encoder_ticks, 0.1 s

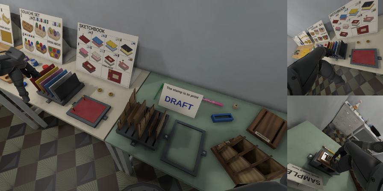R joints 47 109 -96 75 -64 87 -7, 5 -676 102, 0 0 -100, -80 60 0, 7, tips 16 30 124, 16 60 125, 7 45 62, -10 42 56, -22 42 51. L joints 61 58 -42 113 58 -89 41, 484 291 283, 0 0 -100, -100 0 0, 96, tips 15 12 123, 21 -106 124, 4 -106 125, -13 -107 122, -28 -104 102. Torso joints 345. Base. Camera 71 -18 634, 63 -13 -76, -21 -98 0
2579,3285,954,2898,1321,3032,1964,7,16,30,124,16,60,125,7,45,62,-10,42,56,-22,42,51,2739,2708,1572,3336,2703,1035,2517,96,15,12,123,21,-106,124,4,-106,125,-13,-107,122,-28,-104,102,345,0,0,2048

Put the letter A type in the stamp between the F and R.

2579,3283,952,2900,1322,3028,1967,0,17,42,121,17,49,122,7,45,62,-11,42,57,-22,42,51,2739,2708,1572,3336,2703,1035,2517,96,15,12,123,21,-106,124,4,-106,125,-13,-107,122,-28,-104,102,345,0,0,2048
